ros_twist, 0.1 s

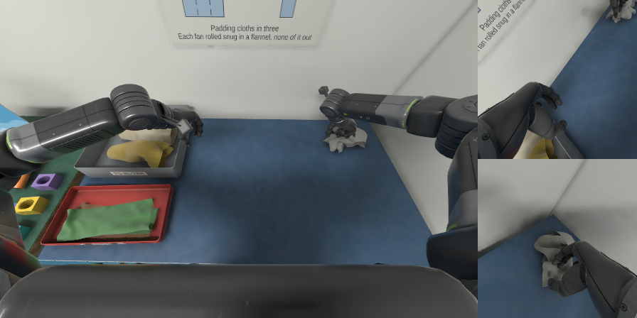R 568 -409 825, 4 1 -100, 18 -98 0, 28, tips 15 25 125, 24 68 125, 7 69 126, -10 40 66, -21 39 59. L 440 152 952, 0 0 -100, -90 43 0, 31, tips 15 -24 124, 24 -70 125, 6 -70 125, -10 -40 66, -21 -39 59. Base. Head 0 55. Camera 81 0 1378, 54 0 -84, 0 -100 0

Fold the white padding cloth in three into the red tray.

right_twist: {linear: {x: -0.003, y: -0.007, z: -0.060}, angular: {x: 0.00, y: 0.00, z: 0.00}}
right_gripper: {position: 0.028}
right_thumb: {thumb_x: 0.000, thumb_y: 0.000, thumb_z: 0.000}
right_index: {index_x: 0.000, index_y: 0.000, index_z: 0.000}
right_middle: {middle_x: 0.000, middle_y: 0.000, middle_z: 0.000}
right_ring: {ring_x: 0.000, ring_y: 0.000, ring_z: 0.000}
right_little: {little_x: 0.000, little_y: 0.000, little_z: 0.000}
left_twist: {linear: {x: 0.000, y: 0.000, z: 0.000}, angular: {x: 0.00, y: 0.00, z: 0.00}}
left_gripper: {position: 0.031}
left_thumb: {thumb_x: 0.000, thumb_y: 0.000, thumb_z: 0.000}
left_index: {index_x: 0.000, index_y: 0.000, index_z: 0.000}
left_middle: {middle_x: 0.000, middle_y: 0.000, middle_z: 0.000}
left_ring: {ring_x: 0.000, ring_y: 0.000, ring_z: 0.000}
left_little: {little_x: 0.000, little_y: 0.000, little_z: 0.000}
cmd_vel: {linear: {x: 0.000, y: 0.000}, angular: {z: 0.00}}
head: {pan: 0.00, tilt: 0.00}
